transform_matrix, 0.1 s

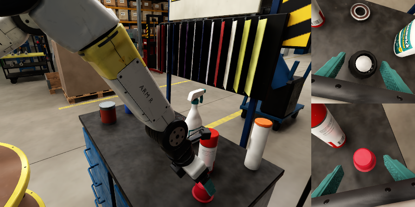R 723 -290 85, 50 -2 -87, -5 -100 0, 94. L 821 90 122, 50 2 -87, 4 -100 0, 82. Camera 389 -540 514, 52 76 -39, 82 -57 -1
right matrix: 0.864 -0.054 0.500 0.723 -0.049 -0.999 -0.023 -0.290 0.500 -0.005 -0.866 0.085; gripper: 0.094
left matrix: 0.866 0.042 0.498 0.821 0.039 -0.999 0.017 0.090 0.498 0.005 -0.867 0.122; gripper: 0.082

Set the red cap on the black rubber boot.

right matrix: 0.865 -0.054 0.500 0.723 -0.050 -0.999 -0.023 -0.290 0.500 -0.005 -0.866 0.085
left matrix: 0.865 0.043 0.500 0.813 0.039 -0.999 0.017 0.089 0.500 0.005 -0.866 0.136
